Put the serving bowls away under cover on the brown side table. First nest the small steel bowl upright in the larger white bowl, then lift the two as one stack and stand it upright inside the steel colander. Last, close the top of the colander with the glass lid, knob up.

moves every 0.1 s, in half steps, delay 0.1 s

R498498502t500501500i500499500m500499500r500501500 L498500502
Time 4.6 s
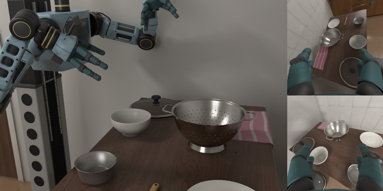C518 R466546473582554520517511402112t519434631i519566631m481566631r481434631e378575485 L515523570519565426407536508112t519566631i519434631m481434631r481566631e503553649

R496508498496500502500t500512500i500488500m500488500r500512500
R491524493489498509500
R489542485479496516500t500511500i500489500m500489500r500511500 L498498504
R484552481472494521500t500510499i500490499m500490499r500510499
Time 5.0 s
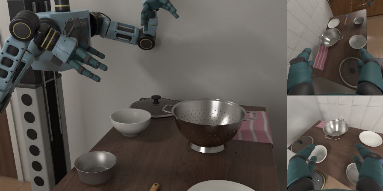C518 R465548472580557518517508402095t519445631i519556632m481556632r481444632e378575485 L515523570519565426407536508112t519566631i519434631m481434631r481566631e503553649

R484558479466494525500t500511500i500490500m500490500r500510500
R484558479464494525500t500511500i500489500m500489500r500511500
R484556479464494527500t500512500i500489500m500489500r500511500
R484552481464494527500t500505500i500489500m500489500r500511500
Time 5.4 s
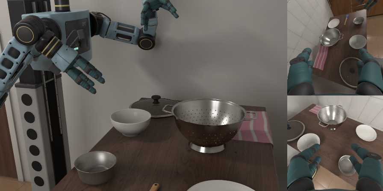C518 R463559468571570509521492403072t519457631i519545631m481545631r481455631e375574485 L515523570519565426407536508112t519566631i519434631m481434631r481566631e503553649

R486550481464494527500t500505500i500496500m500496500r500504500
R486550483464494527500t500503500i500496500m500496500r500504500
R486550483464494527500t500505499i500494499m500494499r500506499
R486550483464494525500t500516497i500475495m500475495r500525495
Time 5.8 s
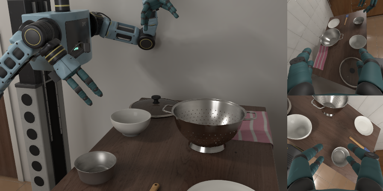C518 R460568464558581495527475407058t519464631i519538631m481538631r481462631e371572485 L515523570519565426407536508112t519566631i519434631m481434631r481566631e503553649

R486552483464494525500t500508499i500489499m500489499r500511499
R486552483464494525500t500497501i500503501m500503501r500497501
R486556483464494527500i500512502m500512502r500488502
R486558483464494527500
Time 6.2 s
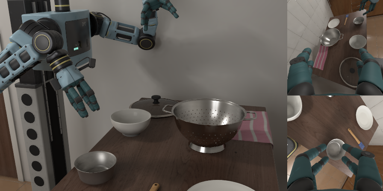C518 R458578460546586479535461415042t519470631i519528631m481528631r481472631e368569485 L515523570519565426407536508112t519566631i519434631m481434631r481566631e503553649

R487560485466494525500
R487558487468494523500
R489552489474494520500
R493544495479496516500
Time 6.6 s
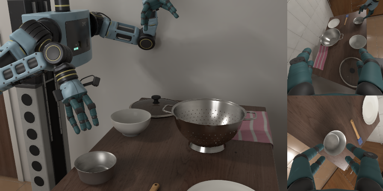C518 R455588457534587463545451425053t519465631i519535631m481535631r481465631e365565485 L515523570519565426407536508112t519566631i519434631m481434631r481566631e503553649

R496530498
hold
R498502502498500500500
hold
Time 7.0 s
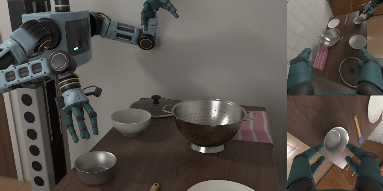C518 R455593456530586458549449429054t519465631i519535631m481535631r481465631e364563484 L515523570519565426407536508112t519566631i519434631m481434631r481566631e503553649

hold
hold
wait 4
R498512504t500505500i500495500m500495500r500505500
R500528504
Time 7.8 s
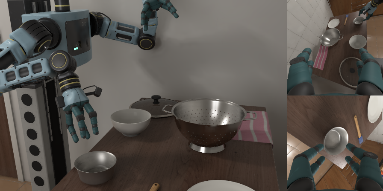C518 R455593456530586458548448430053t519465631i519535631m481535631r481465631e364563484 L515523570519565426407536508112t519566631i519434631m481434631r481566631e503553649

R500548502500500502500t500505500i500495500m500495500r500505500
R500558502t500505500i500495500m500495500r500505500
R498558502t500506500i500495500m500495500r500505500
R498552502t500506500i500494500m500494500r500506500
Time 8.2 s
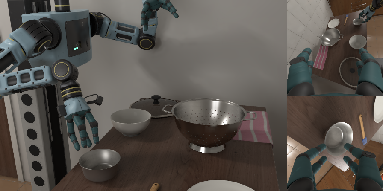C518 R455601456529586457549449429042t519472631i519529631m481529631r481471631e364563485 L515523570519565426407536508112t519566631i519434631m481434631r481566631e503553649

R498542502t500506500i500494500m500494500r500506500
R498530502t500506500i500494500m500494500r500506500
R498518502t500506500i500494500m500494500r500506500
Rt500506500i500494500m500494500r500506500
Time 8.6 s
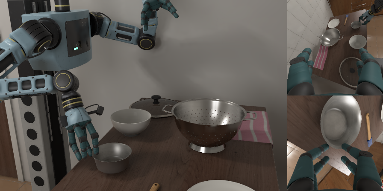C518 R455609456529586458549449429028t519479631i519523631m481523631r481477631e363564485 L515523570519565426407536508112t519566631i519434631m481434631r481566631e503553649

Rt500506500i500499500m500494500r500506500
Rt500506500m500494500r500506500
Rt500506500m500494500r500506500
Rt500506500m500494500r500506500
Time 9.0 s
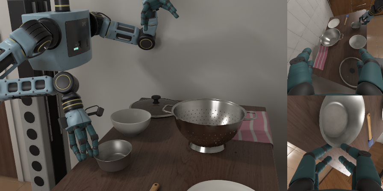C518 R455609456529586458549449429019t519486631i519521632m481516631r481484631e363564486 L515523570519565426407536508112t519566631i519434631m481434631r481566631e503553649

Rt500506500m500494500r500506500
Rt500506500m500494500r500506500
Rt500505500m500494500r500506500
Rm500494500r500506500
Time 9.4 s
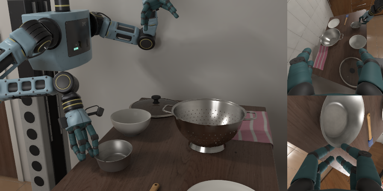C518 R455609456529586458549449429013t519493632i519522632m481509631r481491631e363564486 L515523570519565426407536508112t519566631i519434631m481434631r481566631e503553649

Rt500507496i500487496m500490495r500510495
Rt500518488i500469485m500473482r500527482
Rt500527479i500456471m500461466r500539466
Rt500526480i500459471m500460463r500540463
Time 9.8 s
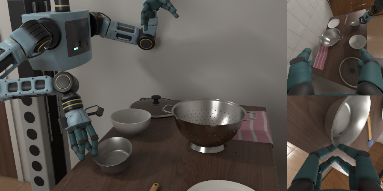C518 R455609456529586458549449430000t519499628i519514629m481505630r481495630e363564486 L515523570519565426407536508112t519566631i519434631m481434631r481566631e503553649

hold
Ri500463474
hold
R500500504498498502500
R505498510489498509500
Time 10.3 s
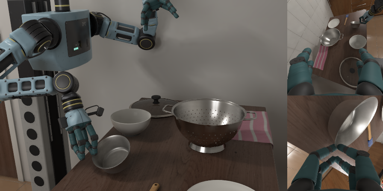C518 R455609456529586457549448430000t519500628i519513628m481505630r481495630e363564486 L515523570519565426407536508112t519566631i519434631m481434631r481566631e503553649

R509496515478498518500
R512496519470500523500
R514496523466500525500e578442429
R514498521466500525500e594424423
